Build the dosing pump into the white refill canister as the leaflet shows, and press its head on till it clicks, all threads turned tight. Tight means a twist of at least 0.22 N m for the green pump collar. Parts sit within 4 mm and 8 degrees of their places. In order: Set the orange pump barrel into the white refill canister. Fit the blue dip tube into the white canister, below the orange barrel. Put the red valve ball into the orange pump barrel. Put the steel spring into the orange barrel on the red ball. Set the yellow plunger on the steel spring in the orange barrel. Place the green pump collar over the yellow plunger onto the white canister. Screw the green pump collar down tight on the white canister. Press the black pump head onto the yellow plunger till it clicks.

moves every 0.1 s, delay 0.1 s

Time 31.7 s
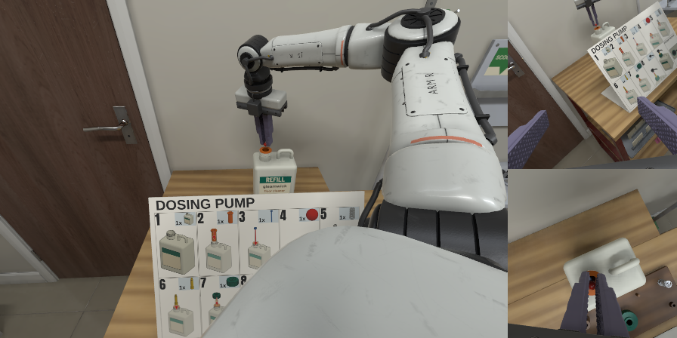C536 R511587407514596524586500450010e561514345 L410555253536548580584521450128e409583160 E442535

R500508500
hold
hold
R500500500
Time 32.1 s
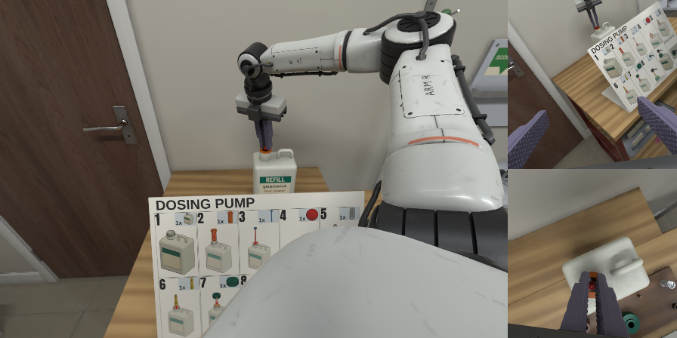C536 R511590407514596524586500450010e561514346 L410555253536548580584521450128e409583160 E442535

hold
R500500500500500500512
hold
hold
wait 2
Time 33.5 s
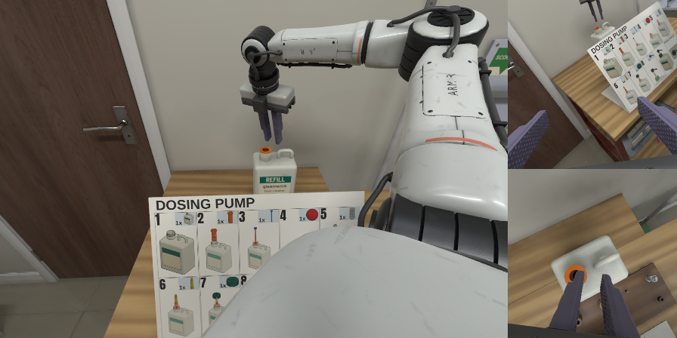C536 R518581400519594528583500444035e569513342 L410556253536548580584521450128e409583160 E442535

R540519474507511492500
R538528476507511492500
R536533478507511491500
R532537481507512491500
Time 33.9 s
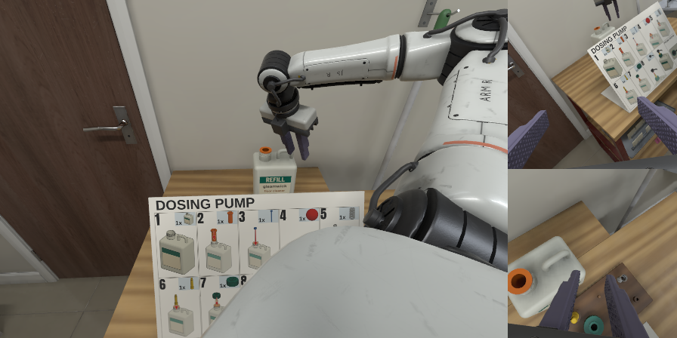C536 R537590387536587534572498430036e579512335 L410555253536548580584521450128e409583160 E442535

R528540483507511492500
R524542485507510493500
R520543487506510494500
R515540491505508495500
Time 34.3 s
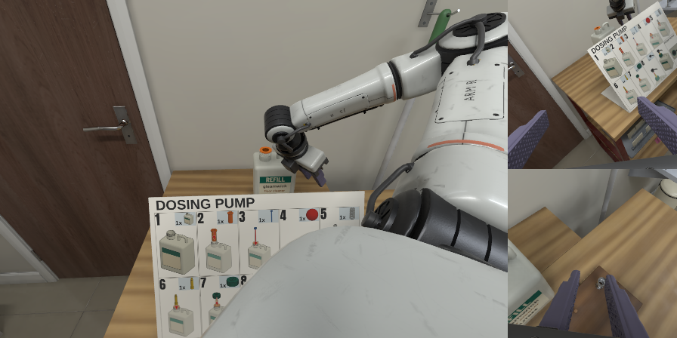C536 R547605381550579536561498421036e577516338 L410555253536548580584521450128e409583160 E442535

R510535494504506496500
R505526497502504497500
R501517499501501499500
R500508500
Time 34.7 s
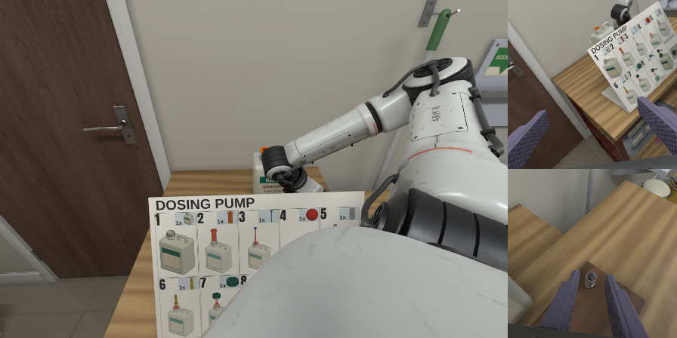C536 R552621378558573536552500415036e575532344 L410555253536548580584521450128e409583159 E442535

hold
hold
hold
R503504502
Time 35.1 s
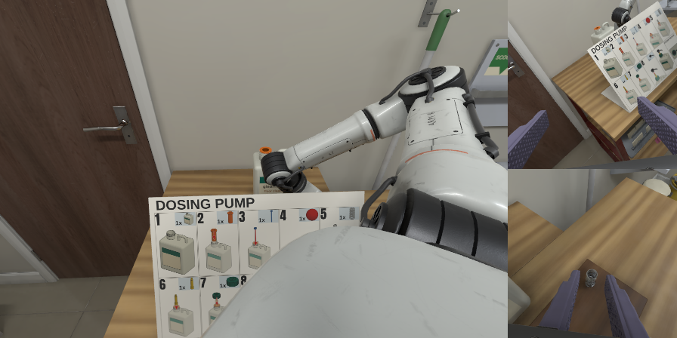C536 R552623378558573536553500415036e575532344 L410555253536548580584521450128e409583160 E442535

R506508505
R510513507
R512515507
R510513506
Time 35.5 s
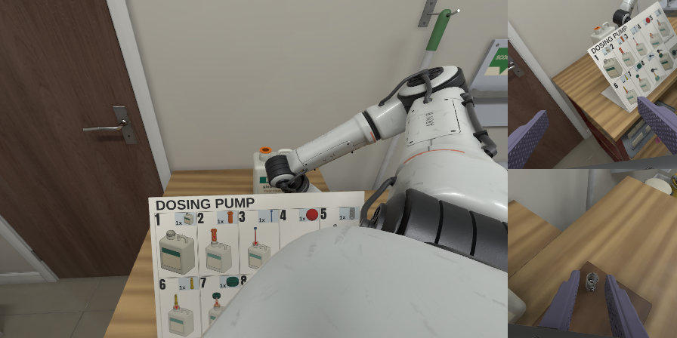C536 R555627380558573536553500415036e575532344 L410555253536548580584521450128e409583159 E442535

R507509505
R503505502
hold
hold
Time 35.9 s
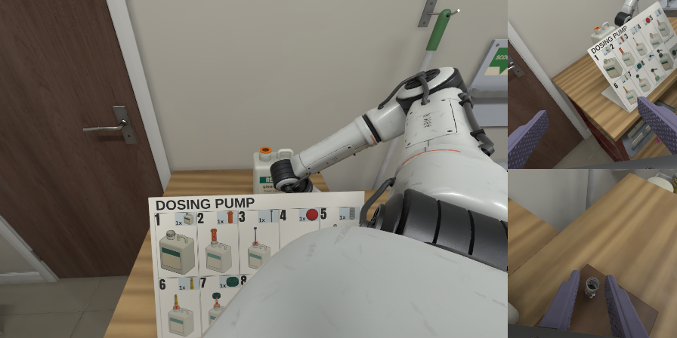C536 R558630381558573536553500415036e575532344 L410555253536548580584521450128e409583160 E442535

R500500500500500500479
hold
hold
hold
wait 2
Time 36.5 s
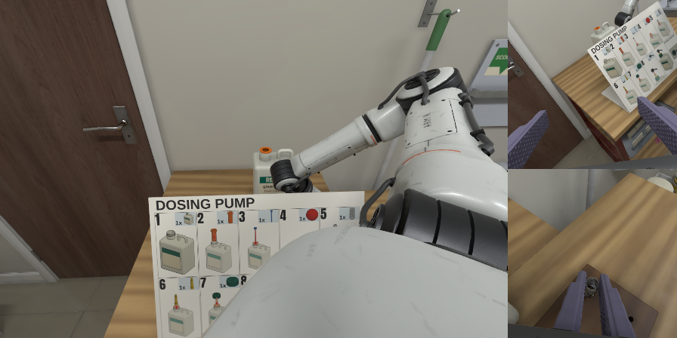C536 R558630381558573536553500415018e575532344 L410555253536548580584521450128e409583160 E442535

hold
R500500500500500500496
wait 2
R500493500
R500485500
R500475500
R499467500
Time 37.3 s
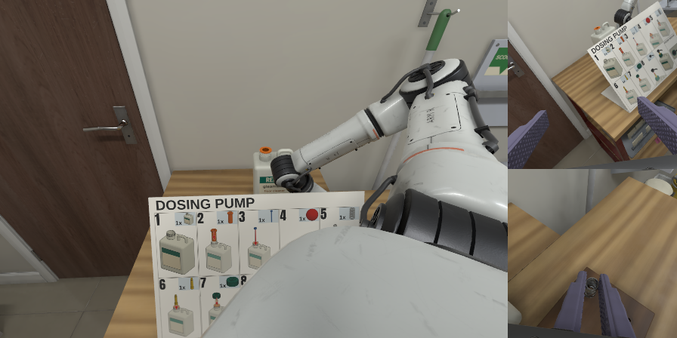C536 R558626381558573536553500415018e575529343 L410555253536548580584521450128e409583159 E442535

R494460503500495500500
R489457507500490500500
R483456511500486500500
R479458513500483500500e501468483
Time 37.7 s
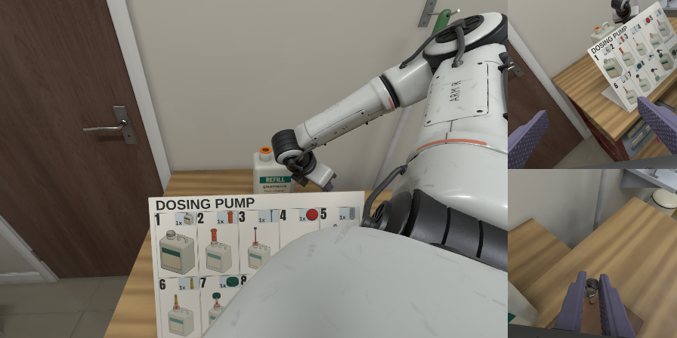C536 R554608383553573542562500421018e575515339 L410556253536548580584521450128e409583160 E442535

R477461513500482499500
R476464513500482500500
R475466514500482500500
R474468515500483500500
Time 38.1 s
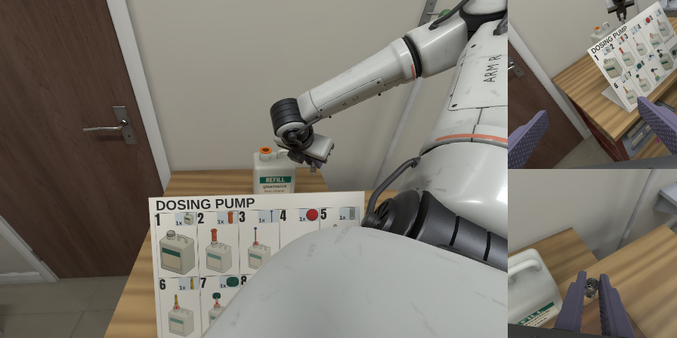C536 R544591389540573555581500441018e577503331 L410556253536548580584521450128e409583160 E442535

R472470515500483500500
R470472516500482500500
R468474517500482500500
R464478519500482501500e498499500
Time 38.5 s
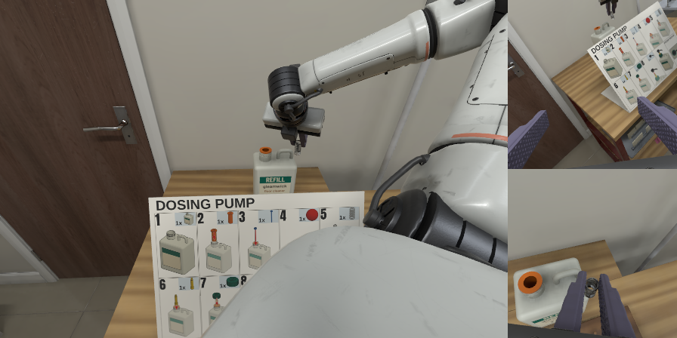C536 R530577397523573564594499467018e579499327 L410556253536548580584521450128e409583160 E442535

R460485521500482501500
R458492521501483500500
R465506517501486500500
R476518512500490501500
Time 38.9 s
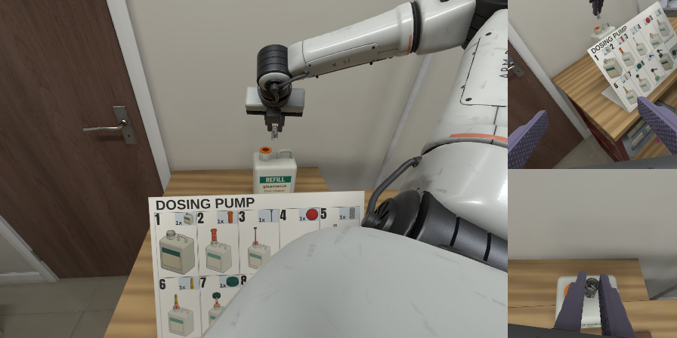C536 R514573405508573568599499489018e576501330 L410555253536548580584521450128e409583160 E442535

R489520506500494501500
R497515501
R499508499
hold
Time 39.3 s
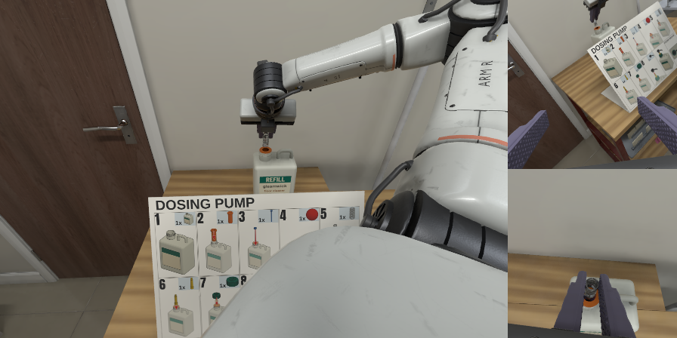C536 R510580407502573568600500497018e574506335 L410555253536548580584521450128e409583160 E442535

hold
R501500500
hold
R501502500501500500500
R502504500
